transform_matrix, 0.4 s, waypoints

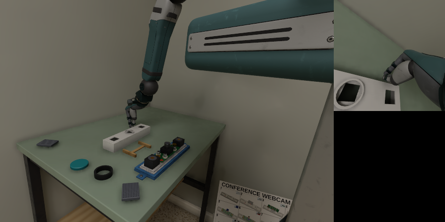R 627 83 834, 0 0 -100, 99 12 0, 0, tips 15 37 124, 18 48 125, 7 44 68. Base. Camera -107 387 1133, 79 -55 -26, -55 -83 8
matrix: -0.117 0.993 0.001 0.627 0.993 0.117 0.001 0.083 0.001 0.001 -1.000 0.834; gripper: 0.000; thumb: 0.015 0.037 0.124; index: 0.018 0.048 0.125; middle: 0.007 0.044 0.068
base: 0.000 0.000 0.000

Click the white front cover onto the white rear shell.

matrix: -0.118 0.993 0.002 0.631 0.993 0.118 0.001 0.085 0.001 0.002 -1.000 0.860; gripper: 0.001; thumb: 0.015 0.040 0.123; index: 0.018 0.051 0.125; middle: 0.007 0.044 0.069
